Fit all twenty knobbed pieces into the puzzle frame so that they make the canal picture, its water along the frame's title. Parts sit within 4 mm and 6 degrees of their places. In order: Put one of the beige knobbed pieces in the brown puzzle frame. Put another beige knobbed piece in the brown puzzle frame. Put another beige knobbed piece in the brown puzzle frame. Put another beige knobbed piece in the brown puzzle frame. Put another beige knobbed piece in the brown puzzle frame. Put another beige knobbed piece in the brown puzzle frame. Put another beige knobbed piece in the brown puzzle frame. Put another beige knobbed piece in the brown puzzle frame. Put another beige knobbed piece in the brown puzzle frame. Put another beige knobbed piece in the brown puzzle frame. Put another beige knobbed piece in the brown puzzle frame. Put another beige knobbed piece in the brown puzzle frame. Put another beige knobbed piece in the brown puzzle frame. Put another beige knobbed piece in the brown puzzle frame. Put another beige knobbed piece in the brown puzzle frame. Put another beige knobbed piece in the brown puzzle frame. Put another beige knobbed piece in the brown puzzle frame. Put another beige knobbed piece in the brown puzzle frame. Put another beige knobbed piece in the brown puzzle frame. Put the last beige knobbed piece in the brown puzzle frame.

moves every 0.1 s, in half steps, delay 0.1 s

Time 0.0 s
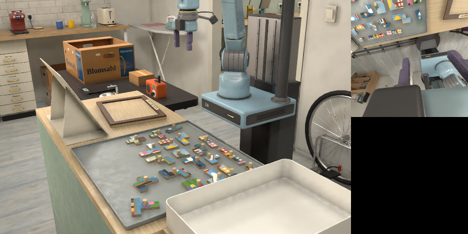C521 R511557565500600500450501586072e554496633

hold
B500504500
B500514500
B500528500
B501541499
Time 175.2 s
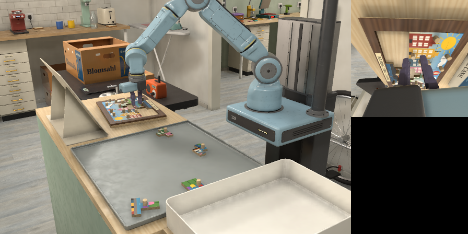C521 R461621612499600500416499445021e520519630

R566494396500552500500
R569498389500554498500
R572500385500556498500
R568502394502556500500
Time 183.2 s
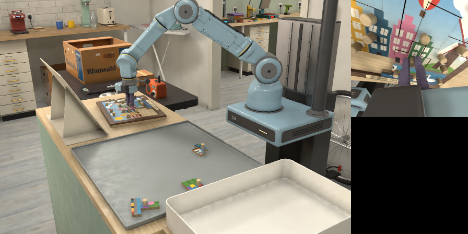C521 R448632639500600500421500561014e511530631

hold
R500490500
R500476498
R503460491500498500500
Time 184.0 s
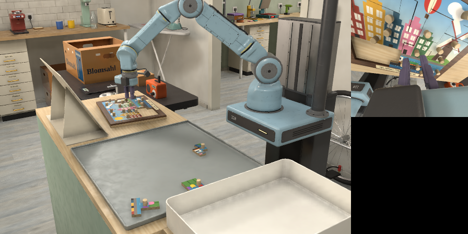C521 R451621631500600499418500557021e518521626

R543494390500480500500
R544498387500478500500
R546500385500478500500
R546500387500480500500
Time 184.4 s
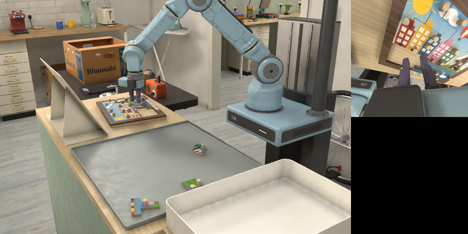C521 R459619611500600500411500545021e522517618

R546500387500480500500
R546500385500478500500
R544500385500478500500
R545500389500480498500
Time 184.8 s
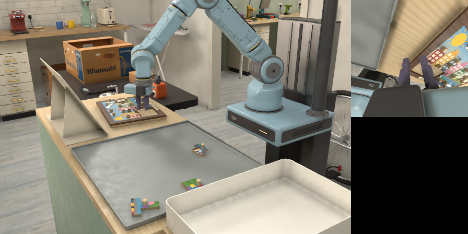C521 R469619586499600500405499531021e527515606

R545500389500480498500e521504440
R545500389500480500500
R544500387500478500500
R546500385500478500500
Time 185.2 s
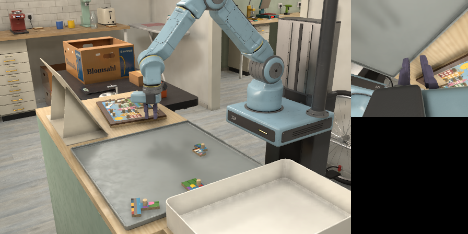C521 R479619562500600500401500516021e532515593

R546500387500480500500
R546500385500480500500
R545500389500480500500
R546502385500478500500
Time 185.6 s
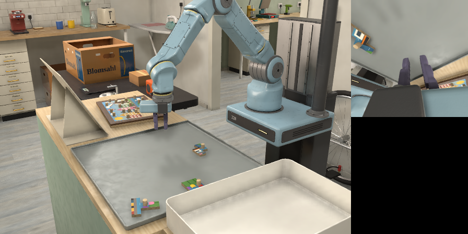C521 R490619534500600500400500498021e536520578

R544502387500478500500
R544500387500480500500
R545500389498480500500
R546500387498478500500
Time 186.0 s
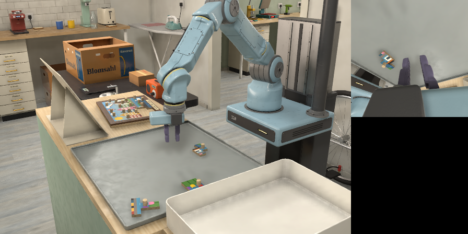C521 R498619512500600501401500484021e539526568

R546500385500478500500
R543504392500480500500
R539508404500480500500
R531516420498480500500
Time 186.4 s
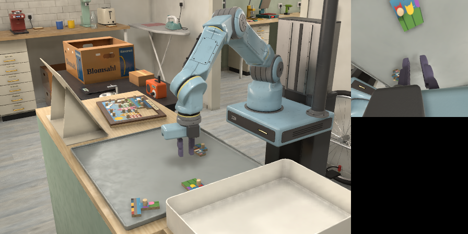C521 R508619488500600500405500468021e543537554

R526526437498480500500
R516530461500482500500
R507528481500486500500
R503522491498490500500
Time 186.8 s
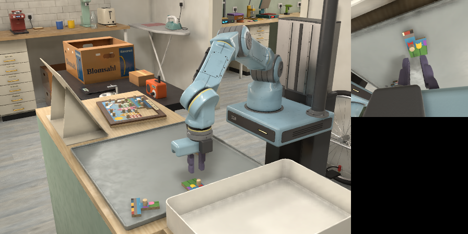C521 R514624474500600500411500455021e546550545

R502516498
R500508500
hold
hold
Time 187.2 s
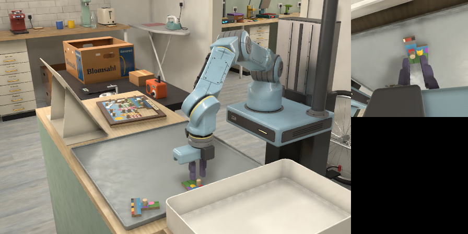C521 R514628473500600500413500451021e545552544

R500508500
R500518500
R500522500
R500520500
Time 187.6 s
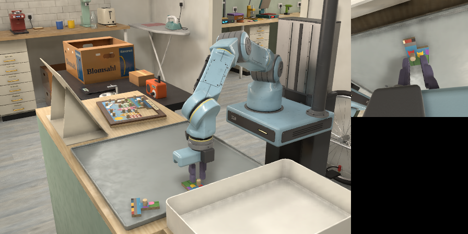C521 R514630473500600499413500451021e545553544

R500516500
R498510500
hold
hold
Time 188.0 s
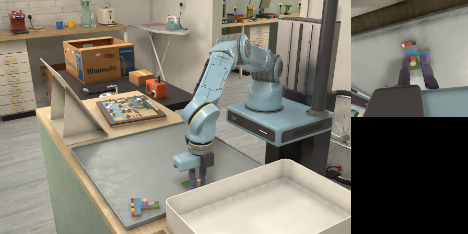C521 R514633473500600500413500451021e545554544

hold
R500500500500500500479
hold
hold
hold
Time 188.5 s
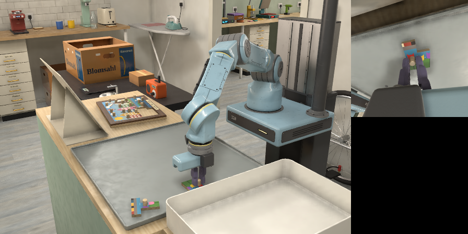C521 R514633473500600499413500451011e545554544

hold
hold
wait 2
R500486500
R500468502500502500500
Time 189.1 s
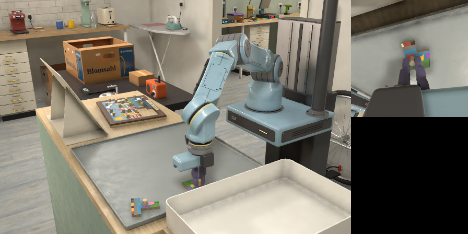C521 R514633473500600500413500451011e545554544

R496450513500508500500
R489444532502514500500
R478452564500522500500
R470466592500530500500
